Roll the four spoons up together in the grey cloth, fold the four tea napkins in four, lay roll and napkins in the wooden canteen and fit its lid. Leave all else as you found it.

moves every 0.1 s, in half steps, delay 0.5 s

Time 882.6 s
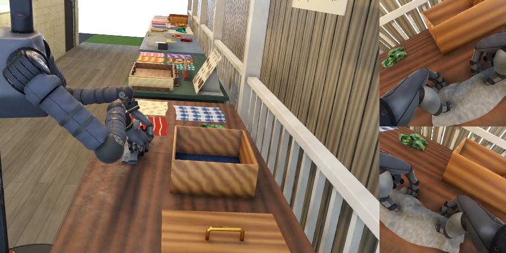C519 R459666628486596525599514504014t515530625i524559626m507558626r490540566l479539560e448624534 L459665657488596474401488500038t515482625i523430626m506429627r490460566l478461559e365630694

Rt500512498m499496497r500500499l500500499 Lt501484498i499507498m500505499r500500497l501500497
Rt500517496i498494497m499495496r500500497l501500497 Lt501483497i499509498m500506498
Rt500519495i497492497m499493496 Lr500500497
Rr500500497l501501497 Lr500500497l501499497
Rt500514497i498493498m499494497r500500497l501501497
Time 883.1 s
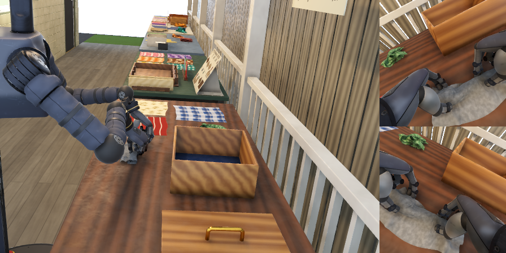C519 R459666628486596525599514504012t516526625i525553627m507552627r490540566l479539560e448624534 L459665657488596474401488500038t515485625i524433626m506430625r490460566l478461559e365630694

Rt499512497m500495497 Lr500500497
Rr500501497l500501498 Lr500500497l500500498
Rt499513497m499494497 Li498508498l500500498
Rt500514497i498492497l500501499 Lr500499497l500500498
Rt500515496i498491497m499493497r500501498l500501498 Ll500499498
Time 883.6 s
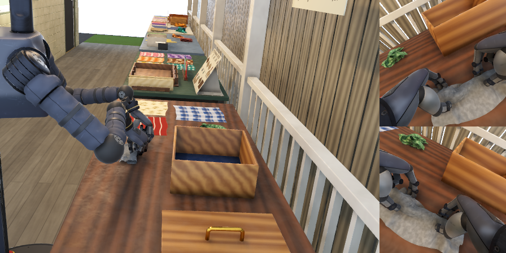C519 R459666628486596526599514503010t516528625i524554626m506552626r490540563l479539556e448624534 L459664657489596474401488500035t515482624i525433626m507431625r491460562l479460555e365630694

Rt500514497i498492497m500494497 Lr499499498
Rt500515496i498491497m500493497 Lr499499499
Rt500516496r499501499 Ll500499499
Ri497490496m499492496r499501498l500500499 Lr500498499
Rt500517496
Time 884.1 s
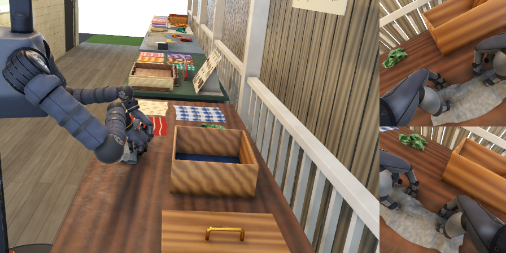C519 R459665628486596526599514503009t516529625i525554627m506552626r490541559l479541554e448624534 L459664657489596474401488500032t515480624i524434626m507433624r491460558l479460552e365630694

hold
Rm498492496r500501499
hold
hold
Rt499517495
hold
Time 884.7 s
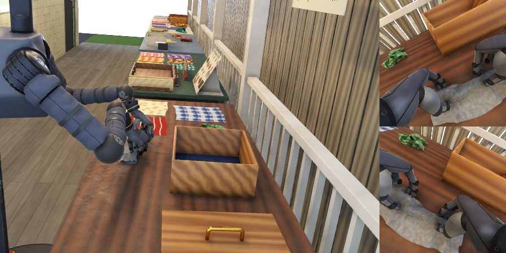C519 R459665628486596526599514503009t517529625i525554626m508552626r490542556l478542551e448624534 L459664657489596474401488500031t516479624i524434626m506433624r490457556l478458551e365630694

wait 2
R498502501499500496500t499518494i497489496m499491495 L496512501499500498500t500486498i499509498
R497502502501500492500t500519494m499490495 L496512501499500496500t500485497m500504499
R496504501500498490500i497488496 L496512501501500494500
R498504501499498488500 L496514501501500494500t500487498
R498504501501500487500 L496516501501500494500t500493499i498506498m500502500r500500501l500500501
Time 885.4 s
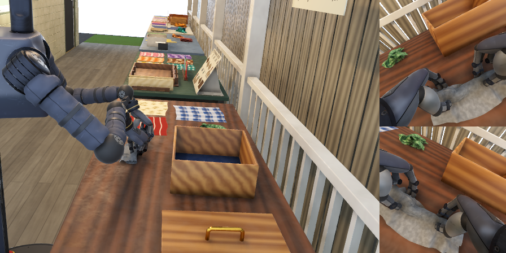C519 R459665628486596526599514503008t517529625i525554626m506552626r490543556l478541551e448624534 L459664657489596474401488500031t516479624i524434626m506433624r490457556l478458551e365630694

R497506502501500487500 L496516501501500494500r500501502l500501503
R498506501499500488500 L496516501499500496500r500501503
R498508501499500488500e501498504 L496516501499500496500r500501503l501501503
R500508503499500488500 L496518501501500494500
R500508503499500488500 L496516501501500494500
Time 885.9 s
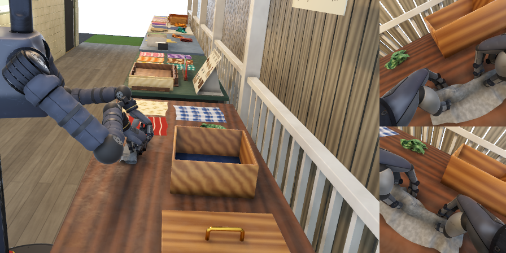C519 R458665628493596526600506504008t517530625i525554627m506551627r490543556l478541551e448624534 L459664657495596474400494500030t516478624i525434626m507433624r490457556l478458551e363630694

R498508501501500487500 L496516501501500494500
R500508500500500486500 L496514501501500494500
R503506500500500486500 L497510500500500490500t500491499
R506502501500500486500t497514496i497491497m500493496 L500506500501500487500t500490499
R507498500498500484500t497512497i497493497r500499502l501500501 L500500500500500486500t500489499i499507499m499504499
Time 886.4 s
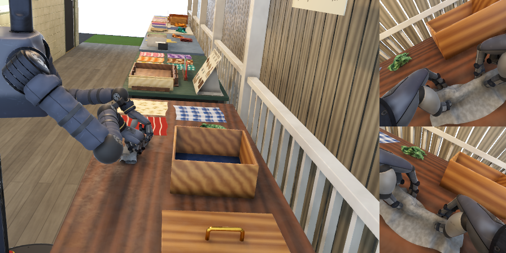C519 R458665628504596526600495504008t518529625i525554627m506551627r490543556l478541551e447624535 L459664657501597474400501500031t516479624i524434625m507432625r490459560l479460554e359630694

R507494500498500484500r500499503l501499502 L502494499500500483500t500489498m499505499r500500499l500500499
R507490500501502484500r500499503l501499503 L504490499502500482500t500492499i500505499m499503499
R509486499501502484500t498509497i500497499l500499502 L506486501500500480500t500492499i500506499m500503500
R507482500500500483500t499510497l500501500 L506480501500500480500t500493499i500506499m500503500r499499499
R507478500502500482500t499507498i500498499m500496498r500501499l500501499 L506476501500500480500t500493499i499505499m500504500r499499498l500499499
